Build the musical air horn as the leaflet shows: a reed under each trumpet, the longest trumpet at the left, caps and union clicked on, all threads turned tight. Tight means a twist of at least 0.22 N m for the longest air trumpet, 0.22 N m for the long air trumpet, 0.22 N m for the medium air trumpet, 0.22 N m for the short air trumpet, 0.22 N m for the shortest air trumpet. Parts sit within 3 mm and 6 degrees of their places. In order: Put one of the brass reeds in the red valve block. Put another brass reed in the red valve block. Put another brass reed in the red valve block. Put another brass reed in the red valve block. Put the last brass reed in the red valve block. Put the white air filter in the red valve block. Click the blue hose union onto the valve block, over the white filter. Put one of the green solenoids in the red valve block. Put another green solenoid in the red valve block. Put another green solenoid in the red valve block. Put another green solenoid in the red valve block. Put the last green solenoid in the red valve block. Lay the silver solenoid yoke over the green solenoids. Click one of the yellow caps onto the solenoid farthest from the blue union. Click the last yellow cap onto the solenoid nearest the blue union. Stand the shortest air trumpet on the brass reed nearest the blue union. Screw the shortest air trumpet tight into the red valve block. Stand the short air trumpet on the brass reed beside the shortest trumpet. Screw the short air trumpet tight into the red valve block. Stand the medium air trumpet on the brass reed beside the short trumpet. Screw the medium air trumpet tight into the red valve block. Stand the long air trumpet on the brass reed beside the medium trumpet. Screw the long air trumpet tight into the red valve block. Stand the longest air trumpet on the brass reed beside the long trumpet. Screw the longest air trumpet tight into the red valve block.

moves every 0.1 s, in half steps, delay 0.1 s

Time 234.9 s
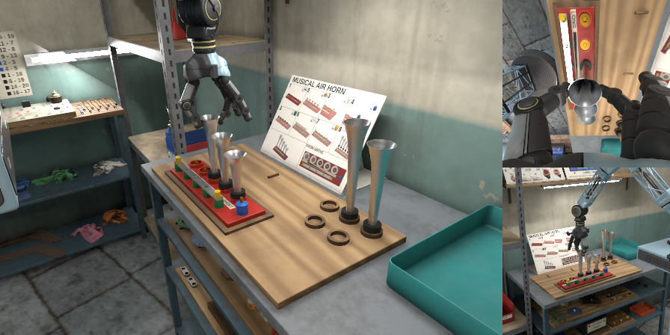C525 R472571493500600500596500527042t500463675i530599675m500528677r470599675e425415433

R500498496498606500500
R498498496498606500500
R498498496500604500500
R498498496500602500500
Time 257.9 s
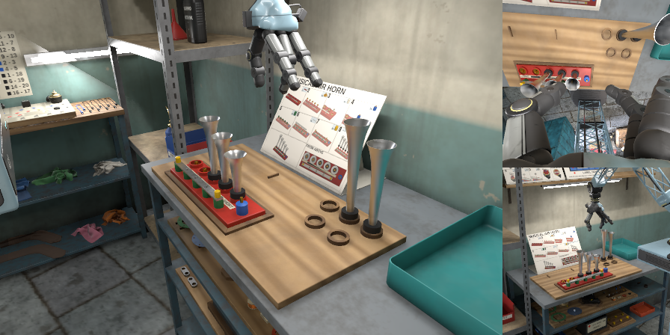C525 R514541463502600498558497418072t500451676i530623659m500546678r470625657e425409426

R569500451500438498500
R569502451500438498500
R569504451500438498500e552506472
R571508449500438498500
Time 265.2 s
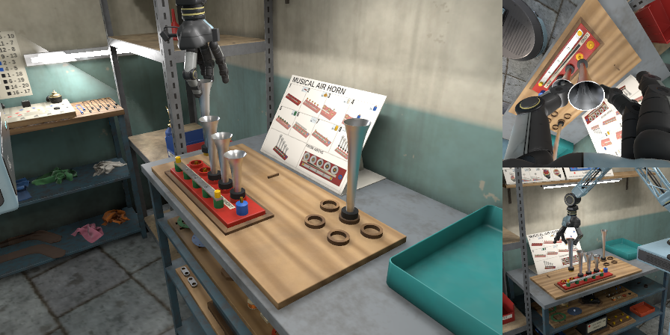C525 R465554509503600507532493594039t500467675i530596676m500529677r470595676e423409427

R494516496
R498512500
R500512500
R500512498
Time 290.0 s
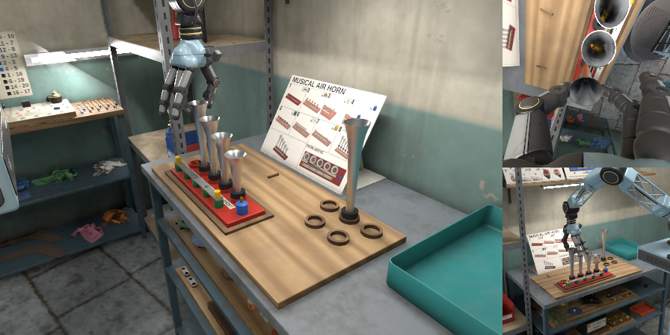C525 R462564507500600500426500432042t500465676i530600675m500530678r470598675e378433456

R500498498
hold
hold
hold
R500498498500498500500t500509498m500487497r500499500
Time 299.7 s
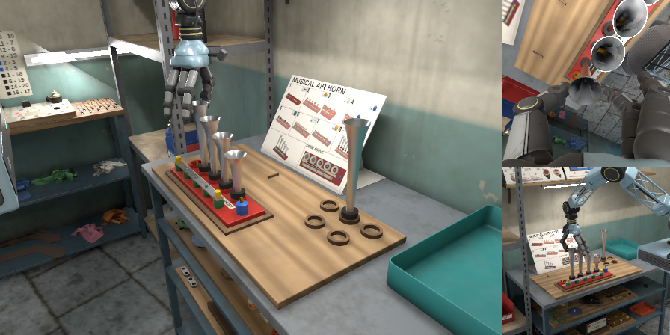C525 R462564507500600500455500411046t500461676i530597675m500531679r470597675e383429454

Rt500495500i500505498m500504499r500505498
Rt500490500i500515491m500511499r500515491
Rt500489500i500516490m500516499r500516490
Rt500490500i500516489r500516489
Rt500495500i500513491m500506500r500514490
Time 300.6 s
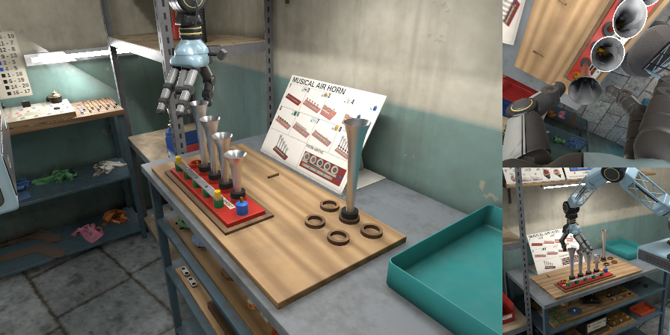C525 R462562507500600500455500411074t500450676i530622659m500547678r470624658e382427452

R515428491500484500500i500504496e498468472
R535428479498472500500r500502498
R554432466498460500500
R569442453498452502500
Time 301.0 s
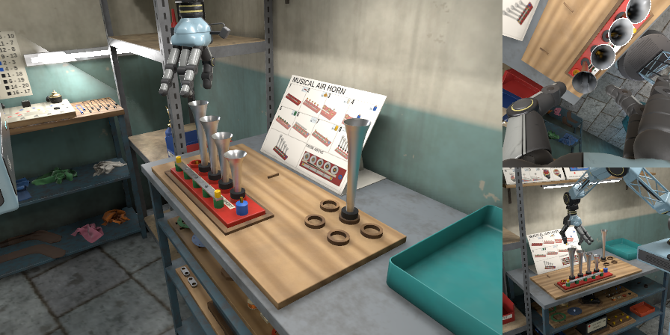C525 R467547504500600500469500405072t500451676i530621660m500547678r470623659e385420446

R576450446498444502500
R576460446498440500500
R574468449498440500500
R574476449498440500500
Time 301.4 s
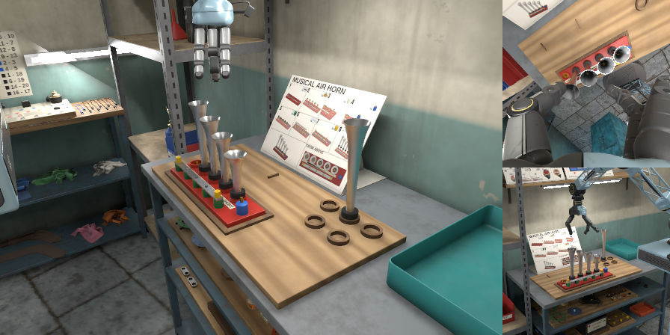C525 R483537493500600499511499401072t500451676i530621660m500547678r470623659e399413438

R574482449500438500500
R571486449500438500500
R569488449500438498500
R567490451498438498500
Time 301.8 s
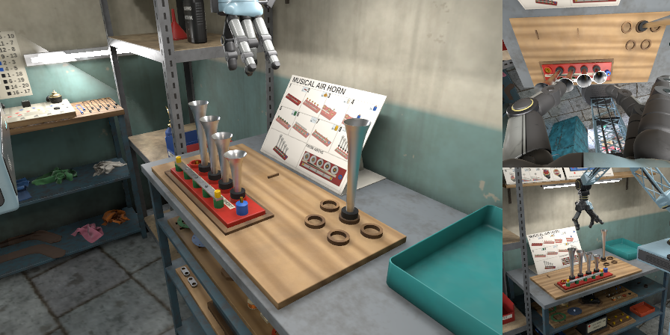C525 R498533482501600498554498416072t500451676i530621660m500547678r470623659e411409431

R567494453498438498500e547494479
R569498453500438498500e548496476
R569500453500438498500
R569502449500440498500
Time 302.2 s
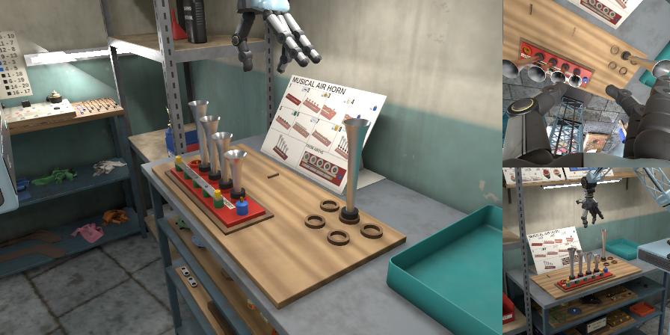C525 R513533472503600498586496450072t500451676i530621660m500547678r470623659e422408426

R569504451500440498500
R569508451500438498500
R571512449500438500500
R574516447502438500500
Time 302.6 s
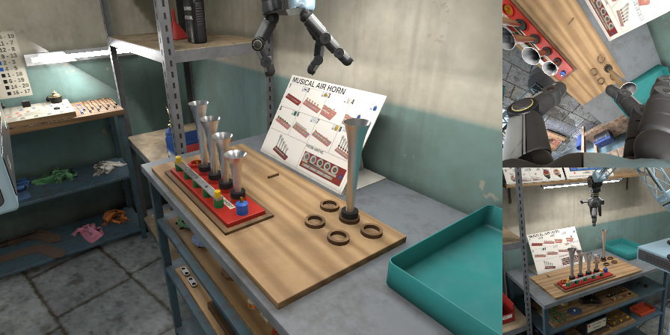C525 R527534462505600499600495494072t500451676i530621660m500547678r470623659e434408419

R578520446502438498500
R580528446502440498500
R580536446502442498500
R575548451502448498500
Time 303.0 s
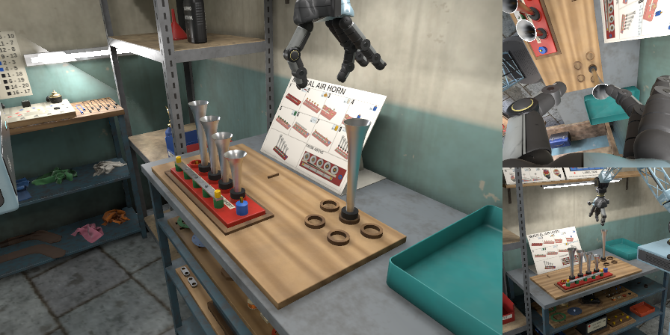C525 R542538452505600502594494533072t500451676i530621660m500547678r470623659e446411414

R567554459502458498500e565534483
R546556473502468498500e552534492
R525552488502478498500
R510534495502490498500
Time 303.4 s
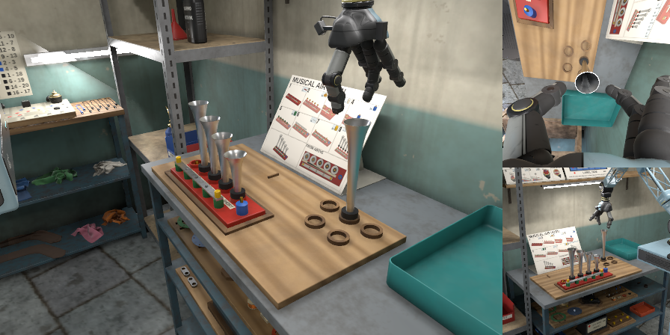C525 R557550443505600504577494564072t500451676i530621660m500547678r470623659e462419409

hold
hold
R500498500500500500500
hold
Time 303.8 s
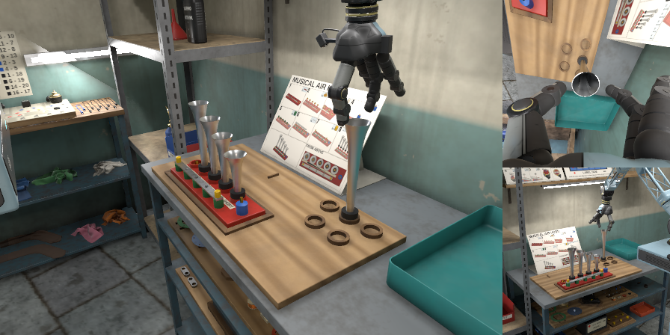C525 R557553442505600505575493566072t500451676i530621660m500547678r470623659e462420409

R502504500
R502516500
R502528500
R504540500
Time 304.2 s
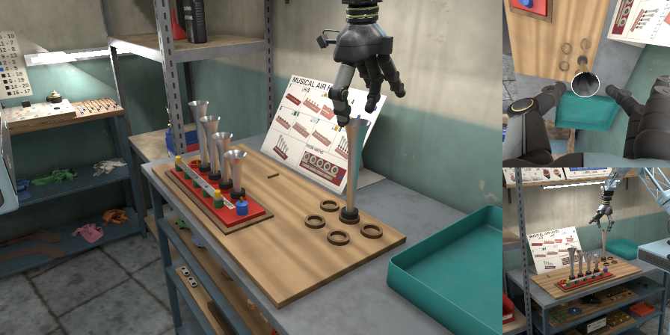C525 R558555442505600505575493566072t500451676i530621660m500547678r470623659e463421409

R504544500
R502538500
R500528500
R500514500
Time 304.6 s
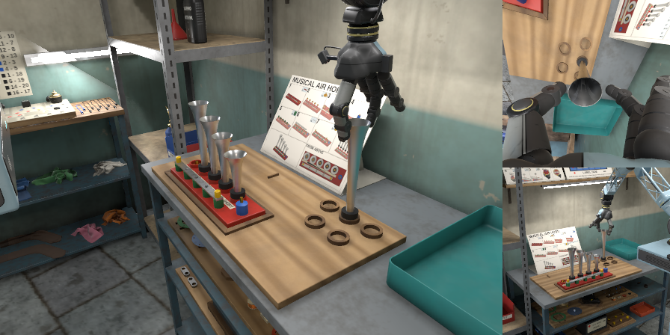C525 R558564442505600505575493566072t500451676i530621660m500547678r470623659e467425411

R500504500
hold
hold
Rt500502500i500504497m500498500r500502498
Rt500505500m500495500
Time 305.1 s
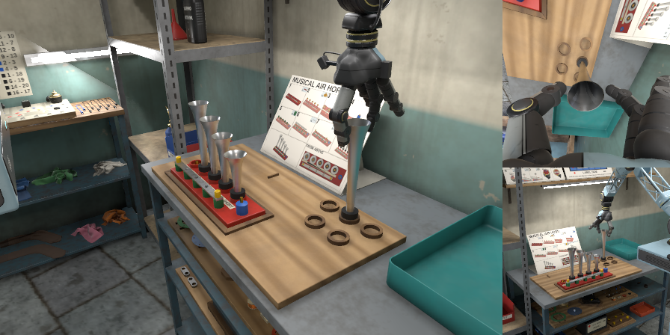C525 R558565443505600505575493566072t500451676i530621660m500547678r470623659e467426411

hold
Rt500505500m500495500
Rt500505500m500495500
Rt500505500m500495500
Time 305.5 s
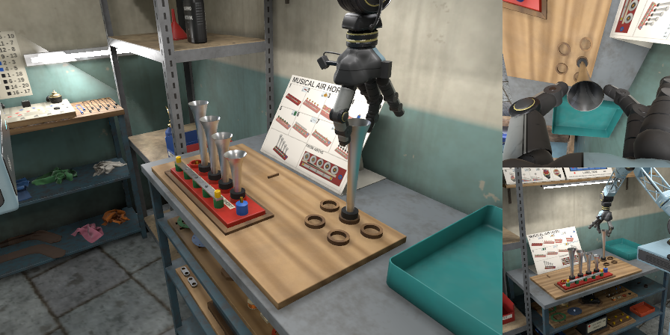C525 R558565442505600505575493566062t500456676i530625657m500541678r470622659e467426411

Rt500505500m500495500
Rt500506500m500495500
Rt500506500m500495500
Rt500506500m500495500
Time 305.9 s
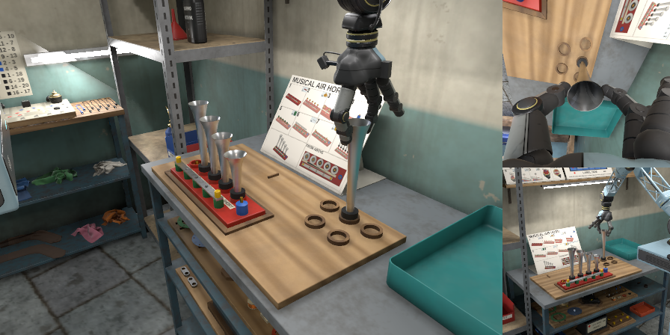C525 R558565442505600505575493566052t500461676i530625657m500536678r470622659e467426411

Rt500506500m500495500
Rt500506500m500495500
Rt500506500m500495500
Rt500506498i500499501m500491498r500502498
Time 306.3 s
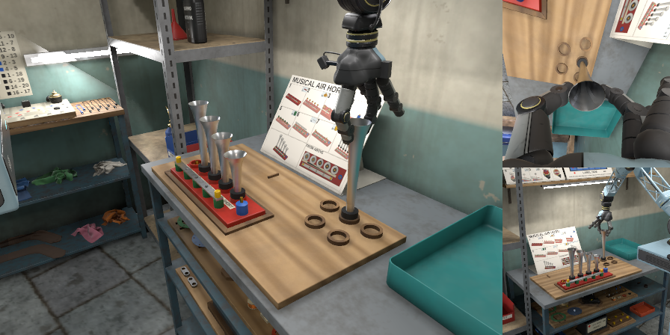C525 R558565442505600505575493566041t500467676i530625657m500531678r470622659e467426411

Rt500515495i500494505m500476492r500498501
Rt500523491i500493506m500464485r500495504
R500494500t500524491i500493506m500463484r500493506
R500482500t500525491i500492506m500462484r500494504
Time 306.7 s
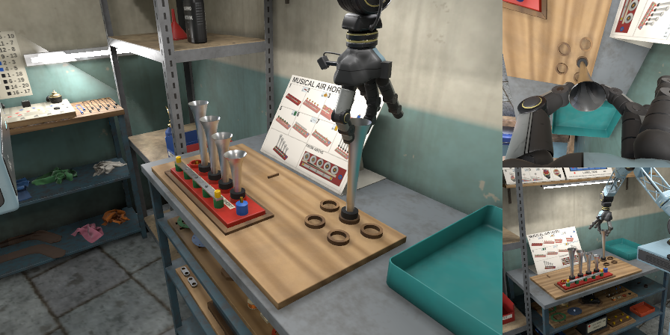C525 R558565442505600505575493566036t500470676i530619662m500529678r470616665e467426411

R496468502i500492506r500495503
R488456507500498500500i500492506r500496503
R473448518498496500500i500492505r500492505
R454442535498494500500i500492505r500493504
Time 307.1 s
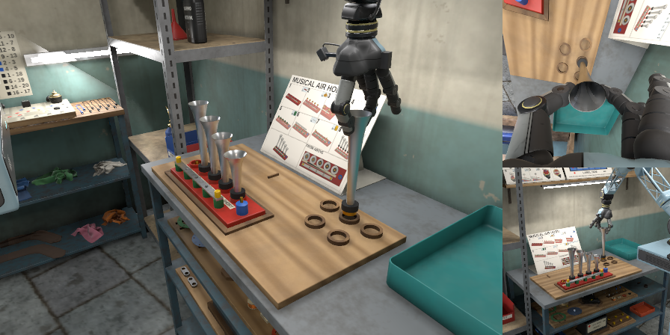C525 R558559443505600505575493566036t500470675i530612668m500529678r470610669e465423410

R438442553500492500500r500497501
R431448565500488500500i500494503r500497501
R427458571500488500500r500495502
R427466577500488502500i500496502r500493503
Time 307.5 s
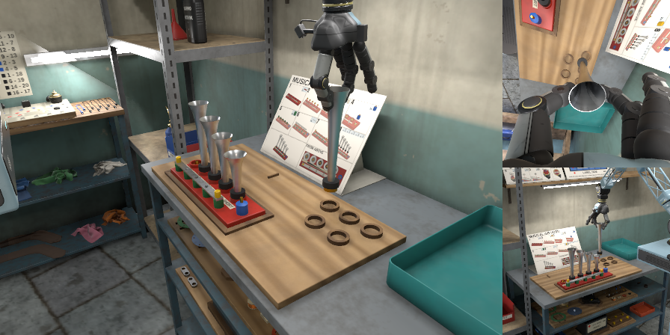C525 R544547455505600505569493572036t500470675i530602673m500529678r470603672e451413412

R430470581500486502500i500496502r500494503e454486525
R432476583498484502500e458490527
R430480585498484500500i500497501r500497501e462492525
R430482583500484500500e464496523
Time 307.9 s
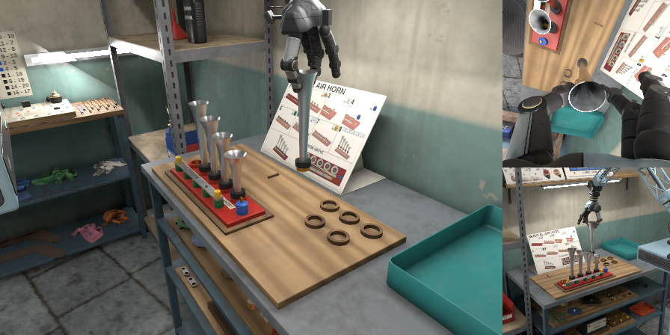C525 R531541470504600505563493578036t500470675i530598675m500529678r470597675e444411416

R428484583500484500500i500497501
R428488583500484502500
R426490584500484502500
R426494582502484500500
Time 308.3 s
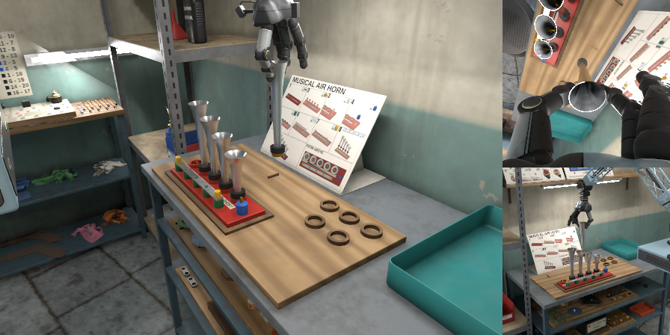C525 R513538491504600505552494585036t500470675i530595676m500529678r470594676e435411422

R421494578502484500500
R417496576500484500500
R417500572500484500500
R413504566500486502500
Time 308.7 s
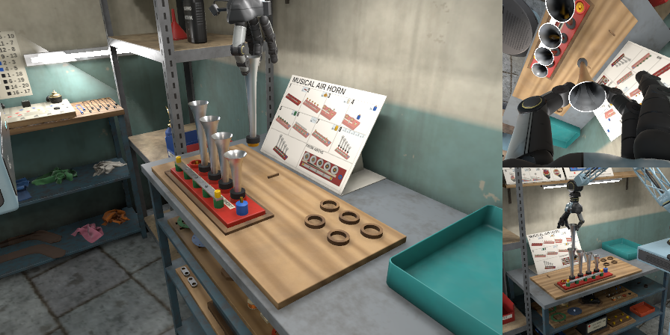C525 R496537508503600506541493591036t500470675i530595676m500529678r470594676e428411427

R408504559502486502500
R403508551502486500500
R399512541500486500500e453498519
R396520530500488500500
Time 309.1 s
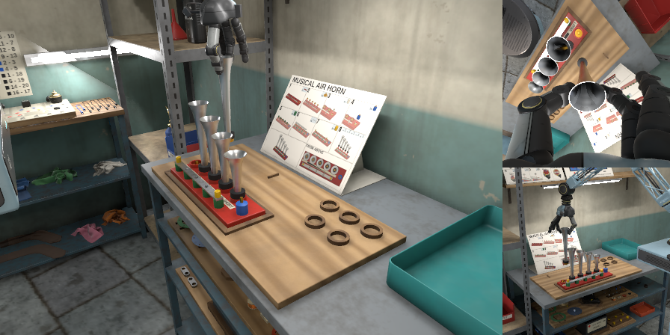C525 R479539519502600507533493594036t500470675i530595676m500529678r470594676e423412430

R401528519500490500500
R420534504500492500500
R440536496500494502500
R466534496
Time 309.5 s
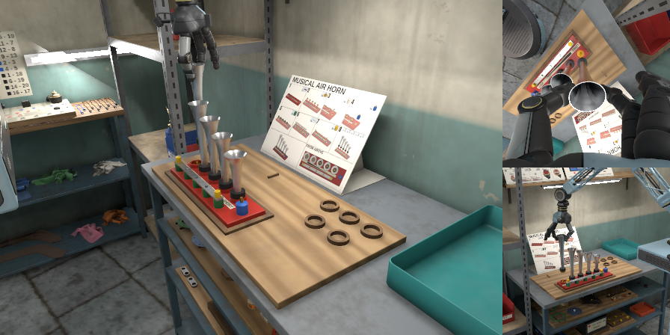C525 R457546523502600506525493597036t500470675i530595676m500529678r470594676e414411433

R484528497500498500500
R496520498
R498512498
R500510498
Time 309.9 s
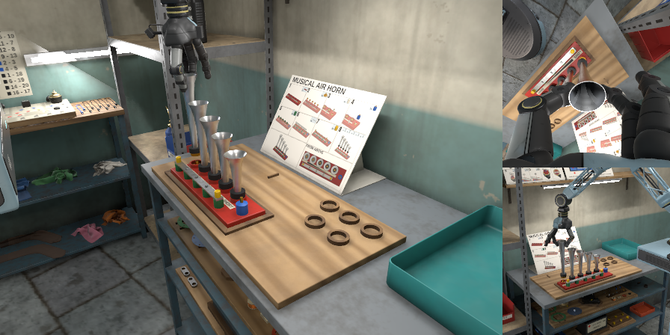C525 R454551523502600506524493597036t500470675i530594676m500529678r470594676e413412435

R502512498
R502512500
R500510500
hold
